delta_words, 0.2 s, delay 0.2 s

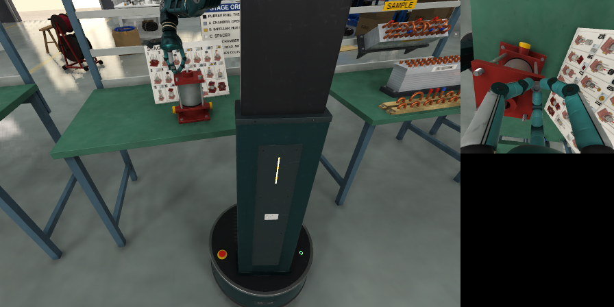R -263 338 1075, 0 100 3, 2 -3 100, 14, tips 0 -16 153, 12 7 153, -14 8 153. Base. Camera 1328, -2 62 79, 100 3 0

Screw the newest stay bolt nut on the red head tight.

R right 1 cw 2 close 14t500510496i490494494m511493494 B500500500
